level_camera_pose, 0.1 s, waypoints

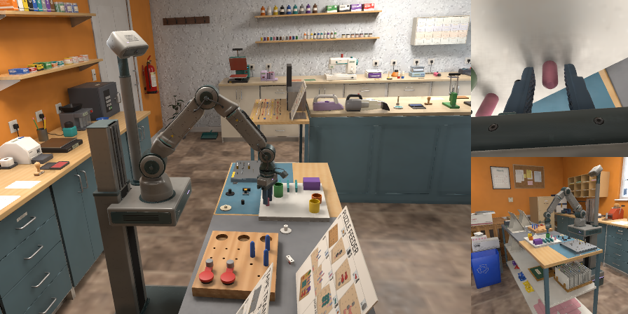R 113 767 1533, -1 100 -1, -53 -1 -85, 32. Base. Camera 814, -1 34 94, 100 4 0
R528692633499600499447499415032 B500500500

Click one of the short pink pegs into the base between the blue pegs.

R528692633500600499447499415010
